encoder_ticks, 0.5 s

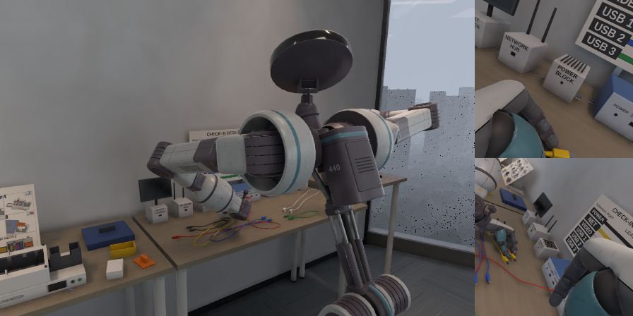R joints 40 100 -25 108 135 -44 -58, 590 -493 1087, 15 11 -98, 61 77 18, 9, tips 22 37 153, 23 79 155, 9 54 93. L joints 105 17 -128 104 2 -70 -170, 724 -114 816, 48 -66 -58, -79 -61 4, 9, tips 22 -37 153, 24 -79 155, 8 -54 93. Torso joints 480. Base. Camera -573 737 1425, 81 -55 -18, -56 -83 0
2502,3189,1760,3273,3580,1545,1384,9,22,37,153,23,79,155,9,54,93,3247,2239,596,3226,2075,1256,109,9,22,-37,153,24,-79,155,8,-54,93,480,0,0,2048

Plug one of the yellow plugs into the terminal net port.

2500,3187,1763,3271,3578,1543,1385,9,22,37,153,23,79,155,9,54,92,3243,2236,595,3220,2074,1257,110,2,21,-42,153,24,-74,155,8,-54,93,480,0,0,2048
